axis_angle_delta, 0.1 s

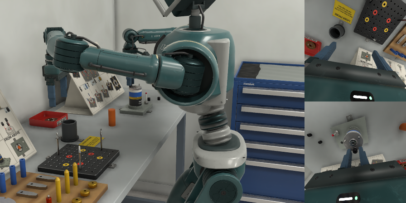R 310 -458 134, 0 -1 -100, 23 97 -1, 22. L 483 21 188, 0 0 -100, 0 100 0, 110. Base. Camera 28 1324 570, 10 -95 -28, -99 -10 1

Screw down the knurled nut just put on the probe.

right position: 0.0 0.0 0.0; rotation: 0.17 -0.18 0.97 0.1; gripper: 0.0
